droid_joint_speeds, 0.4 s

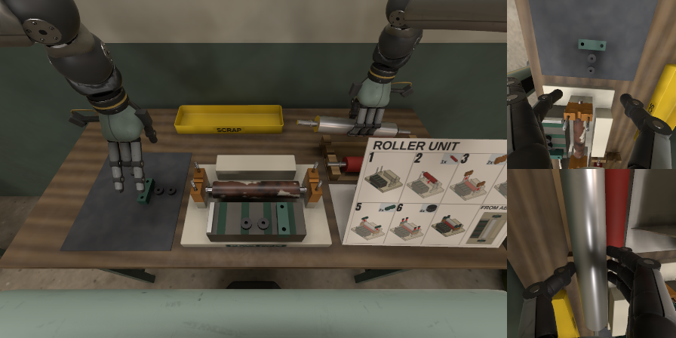R joints 123 33 -135 83 -70 33 -46, 593 -307 121, -7 2 -100, -100 0 7, 43, tips 0 -32 144, 23 29 147, 0 29 147, -23 29 147. L joints 135 49 -125 123 -76 24 -21, 446 259 164, 0 1 -100, 100 0 0, 89, tips 0 54 145, 23 -101 130, 0 -53 147, -23 -102 129. Torso joints 712. Base. Head 0 55. Camera 129 -1 558, 57 0 -82, 0 -100 0

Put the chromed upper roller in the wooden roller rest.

[-0.23, 0.07, -0.14, -0.56, -0.05, 0.07, -0.60, 0.78, 0.000, 0.000, 0.000, 0.000, 0.000, 0.000, 0.000, 0.000, 0.000, 0.000, 0.000, 0.000, 0.00, 0.00, 0.00, 0.00, 0.00, 0.00, 0.00, 0.29, 0.000, 0.000, 0.000, 0.000, 0.000, 0.000, 0.000, 0.000, 0.000, 0.000, 0.000, 0.000, 0.000, 0.000, 0.000, 0.000, 0.00, 0.00]
